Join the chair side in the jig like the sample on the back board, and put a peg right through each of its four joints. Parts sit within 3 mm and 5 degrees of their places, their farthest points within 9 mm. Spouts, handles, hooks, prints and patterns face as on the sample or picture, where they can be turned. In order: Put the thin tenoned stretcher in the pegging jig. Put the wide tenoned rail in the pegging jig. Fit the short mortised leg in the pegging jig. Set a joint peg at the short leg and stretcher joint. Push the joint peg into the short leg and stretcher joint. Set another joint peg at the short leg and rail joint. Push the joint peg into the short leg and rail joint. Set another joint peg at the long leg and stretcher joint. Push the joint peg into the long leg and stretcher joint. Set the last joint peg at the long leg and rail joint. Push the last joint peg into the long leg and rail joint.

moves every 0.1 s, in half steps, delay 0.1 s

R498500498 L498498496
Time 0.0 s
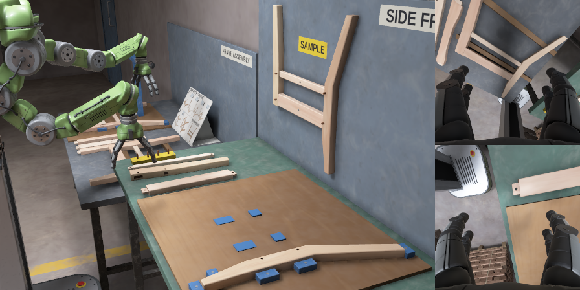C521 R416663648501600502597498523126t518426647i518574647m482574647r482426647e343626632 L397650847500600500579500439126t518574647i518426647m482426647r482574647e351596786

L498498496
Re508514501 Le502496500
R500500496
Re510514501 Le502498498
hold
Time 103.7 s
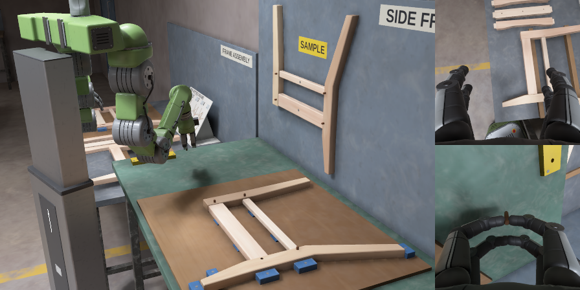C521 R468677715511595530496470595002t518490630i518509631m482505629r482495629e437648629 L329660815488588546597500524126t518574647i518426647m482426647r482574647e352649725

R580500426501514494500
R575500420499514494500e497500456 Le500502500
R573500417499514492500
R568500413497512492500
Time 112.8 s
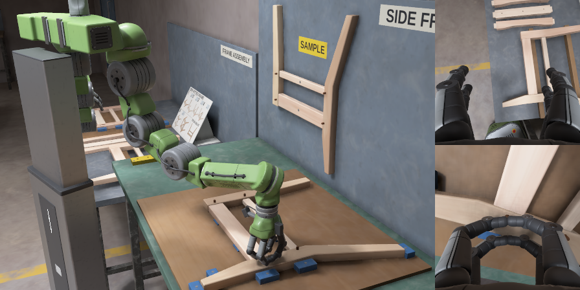C521 R526694532500600500573500568000t518495628i518507628m482505629r482495630e467637579 L328660816488588546597500524126t518574647i518426647m482426647r482574647e352649725

hold
hold
R496514500t500515493i500473484m500475483r500526482
R498494500t500492514i500501513m500502512r500498512
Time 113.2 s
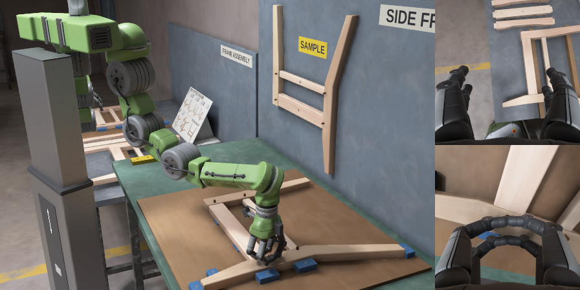C521 R526693532500600500573500569000t518495629i518506629m482505630r482495630e467637578 L328660815488588546597500524126t518574647i518426647m482426647r482574647e352649725

R498470500t500452522i500549522m500551521r500450521
R496448500498500496500t500434515i500569514m500568513r500432513e493482507 Le500500500
R491430505493500491500i500561502
R481418512488500485500t501473496i500530495m500529495r500470495
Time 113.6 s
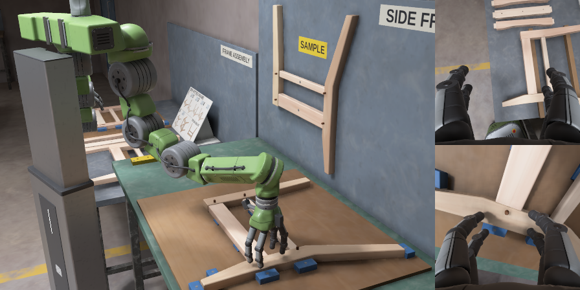C521 R526683532503600498573499569114t518435649i518565649m482564650r482436650e464634580 L329659815488588547597501524126t518574647i518426647m482426647r482574647e352649725

R476420517483500480500
R472428519481500478500t500497499
R472436519483500478500
R476444517483500480500i500499500
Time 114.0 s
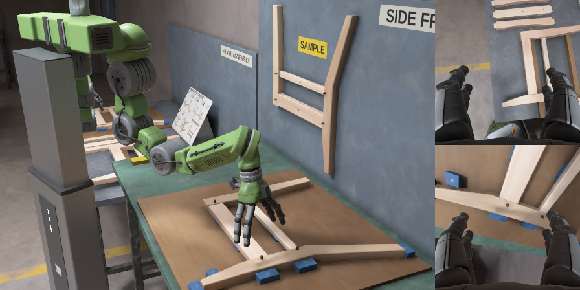C521 R521669536517598487573497569126t519426647i518575647m482574647r482426647e456636587 L329659815488588547597501524126t518574647i518426647m482426647r482574647e352649725

R483458512488500485500
R489472507493500491500
R494488503
R498498498500500498500
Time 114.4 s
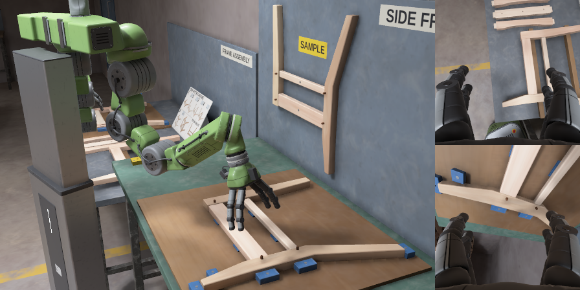C521 R518660538527594479572495569126t518426647i518574647m482574647r482426647e449639593 L329659815488588547597501524126t518574647i518426647m482426647r482574647e352649725

hold
hold
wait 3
R500502498
hold
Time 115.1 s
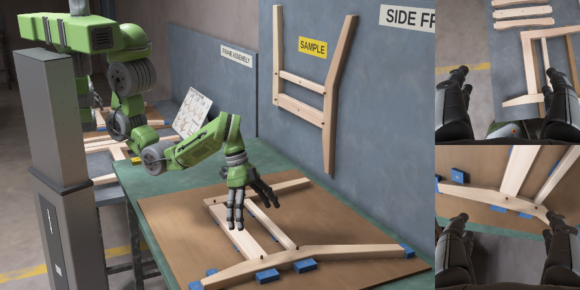C521 R518661538527594479572495569126t518426647i518574647m482574647r482426647e449639593 L329659815488588547597501524126t518574647i518426647m482426647r482574647e352649726

hold
hold
hold
hold
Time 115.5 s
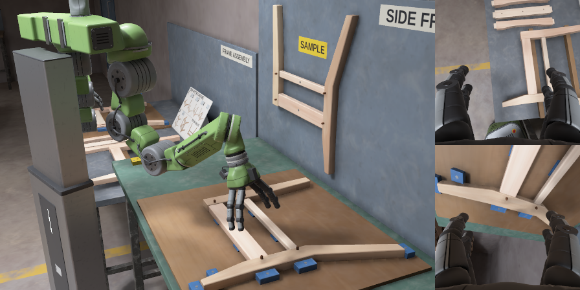C521 R518661538527594479572495569126t518426647i518574647m482574647r482426647e449639593 L329659815488588547597501524126t518574647i518426647m482426647r482574647e352649725

hold
hold
hold
hold
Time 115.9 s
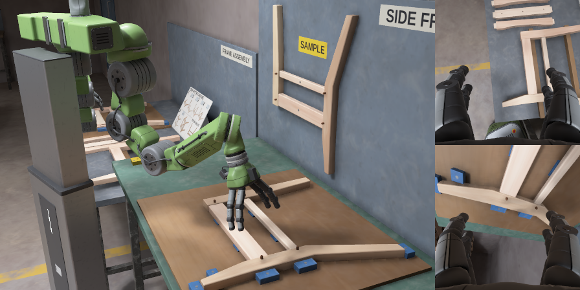C521 R518661538527594479572495569126t518426647i518574647m482574647r482426647e449639593 L329659815488588547597501524126t518574647i518426647m482426647r482574647e352649725

done
